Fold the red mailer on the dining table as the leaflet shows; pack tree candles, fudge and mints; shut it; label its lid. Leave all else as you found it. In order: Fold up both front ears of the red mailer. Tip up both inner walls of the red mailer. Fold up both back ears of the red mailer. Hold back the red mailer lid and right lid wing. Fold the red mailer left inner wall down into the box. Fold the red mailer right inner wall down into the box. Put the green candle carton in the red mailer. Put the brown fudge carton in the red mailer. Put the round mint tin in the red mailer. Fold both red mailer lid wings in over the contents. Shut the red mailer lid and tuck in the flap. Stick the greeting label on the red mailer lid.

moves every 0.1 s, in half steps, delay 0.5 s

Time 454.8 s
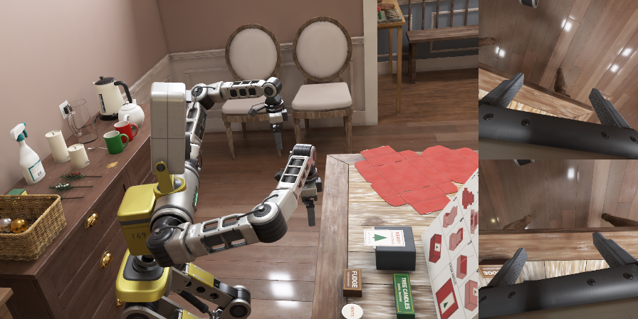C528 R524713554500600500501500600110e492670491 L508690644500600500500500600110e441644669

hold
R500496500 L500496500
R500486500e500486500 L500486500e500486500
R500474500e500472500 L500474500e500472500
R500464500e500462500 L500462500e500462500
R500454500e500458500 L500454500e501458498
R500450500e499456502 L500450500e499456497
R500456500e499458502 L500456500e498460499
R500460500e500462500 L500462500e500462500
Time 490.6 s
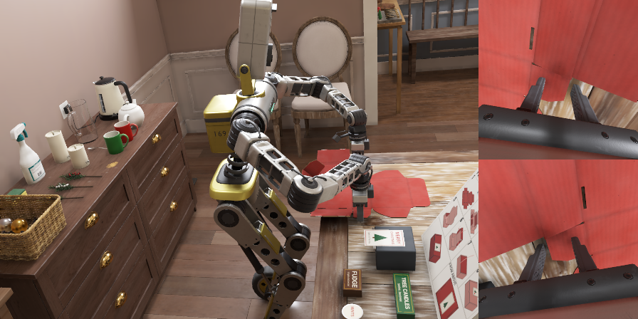C528 R569738578502599510520490597044e519671521 L585738655498599490520510597044e561673727

R502500508503500499500 L496500481
R502496508504500498500 L497496483496500502500
R501490503504500498500 L500490493494500501500
R501478506506498499500 L499478494493500500500
R502468511510498499500 L498468489490500501500
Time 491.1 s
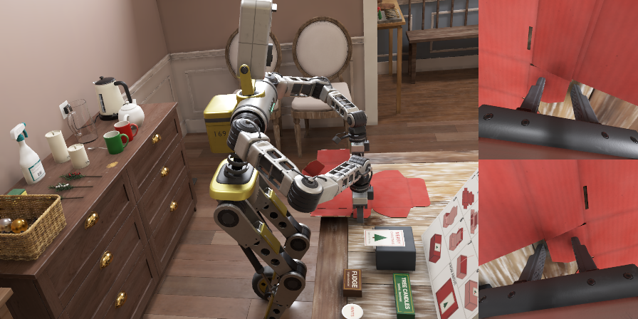C528 R569740578502599510520490597044e519672521 L585740655498599490520510597044e561673727

R504460519514500497500 L496460481486500503500
R506456530517500497500 L494456470485500505500
R509460542517500497500 L490460457482502505500
R511470553519500496500 L489468447481502504500
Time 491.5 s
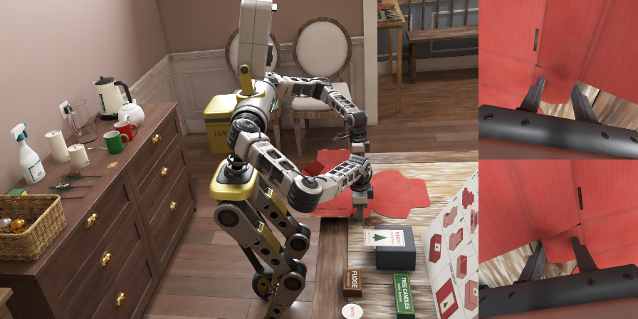C528 R570739579503599512520488597044e519672521 L585739653497599487520513597044e561674727

R514478559520500494500 L488480442481500504500
R513490564519500496500 L487490436478498505500
R513508564522500495500 L485508435478500505500e504518479
R512526558522500495500 L488524442478500505500
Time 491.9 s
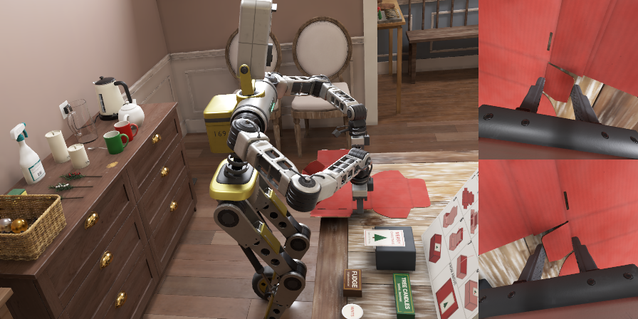C528 R570730583505598521520479596044e518669519 L584731649496598479519521596045e561672728

R510538543517500497500 L490536457483500503500
R506540528511500498500e502520511 L493540474489500502500
R501526513 L497528486
L499508497
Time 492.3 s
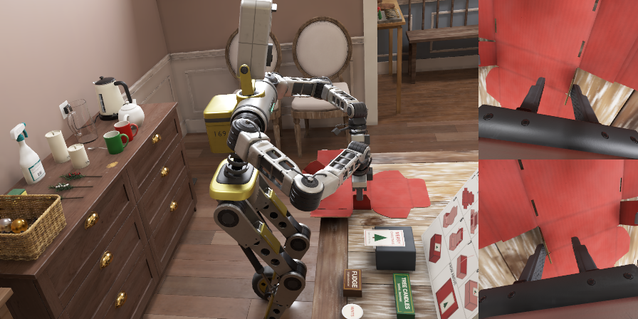C528 R573726595508594535519465592044e521672522 L582726637492593464519536591044e562674724

R498484492494500501500 L502484508506500499500
R497470479488498507490 L506472520513500502490
R500484467485494526500 L514484530525506516500
R501506458482488546500 L519506536536512536500
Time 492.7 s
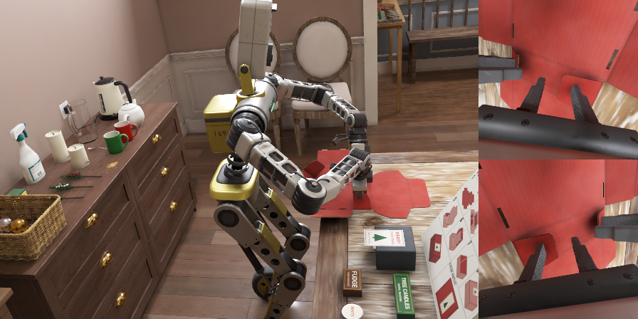C528 R575733605510588546518453586044e522677526 L580733627490588453518548586044e562679721

R502516456482486557500 L520516539540514545500
R502514456480486559500 L520514539540516545500
R501512458481486554500 L518512538539516542500
R500514460483486551466 L516512537539514540466
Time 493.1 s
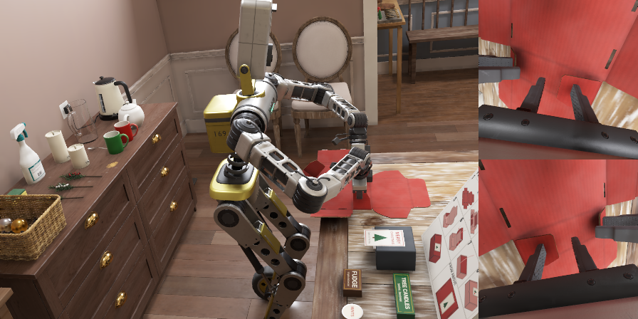C528 R575730603508590543518456588037e523675525 L580731628490590457518544588035e563678721

R499508473489492536500 L512508525526508526500
R500502488
L501502503
hold
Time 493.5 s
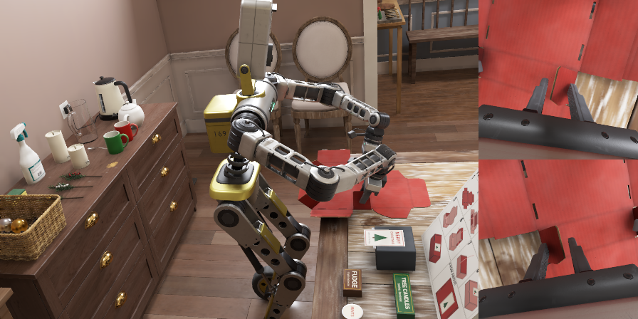C528 R575732595473591531523475594034e535673536 L584732636463591482516526595034e570675706

hold
R518492502490500475500 L519492503499500473500
R536482507480500451500 L537484505497498446500
R541478507478502442500 L542480506496498437500e502464566
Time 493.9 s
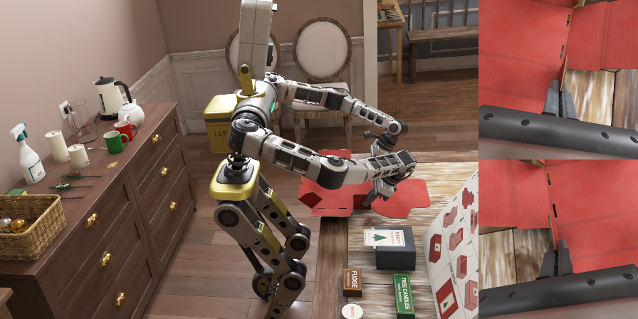C528 R575734588444580519520491598003e542673548 L586734642440580505520509597002e572675692

R539482506479504441500 L540482505496498437500e499464559
R537486505479504441500 L540486505494496436500
R536488507479504441500e493478481 L536490507494496436500
R535492509479506441500e496482488 L538494508494494436500
